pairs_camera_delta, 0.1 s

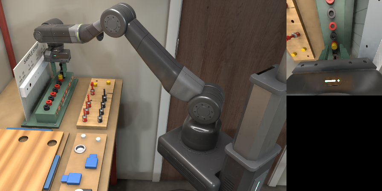R -396 -104 1292, -5 82 57, -100 -4 -2, 36. Camera 1615, 5 -82 -56

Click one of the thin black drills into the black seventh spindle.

position x=+18 y=-5 z=-22 rotation rx=+0.0 ry=+0.0 rz=+0.1
